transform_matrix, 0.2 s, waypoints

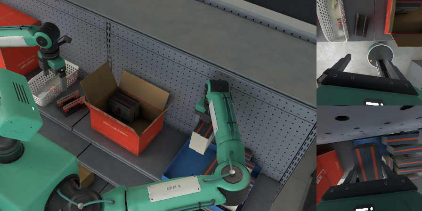R 655 -351 191, 0 1 -100, 4 -100 -1, 67. L 445 233 276, 0 0 -100, -20 -98 -1, 110. Base. Camera -235 -583 1182, 63 32 -71, 53 -84 9
right matrix: 0.999 0.036 0.004 0.655 0.036 -0.999 0.005 -0.351 0.004 -0.005 -1.000 0.191; gripper: 0.067
left matrix: 0.980 -0.201 0.004 0.445 -0.201 -0.980 0.005 0.233 0.003 -0.006 -1.000 0.276; gripper: 0.110
base: 0.000 0.000 0.000

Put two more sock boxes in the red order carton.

right matrix: 0.986 0.166 0.003 0.640 0.166 -0.986 0.006 -0.338 0.004 -0.006 -1.000 0.244; gripper: 0.064
left matrix: 0.980 -0.201 0.004 0.445 -0.201 -0.980 0.005 0.233 0.003 -0.005 -1.000 0.276
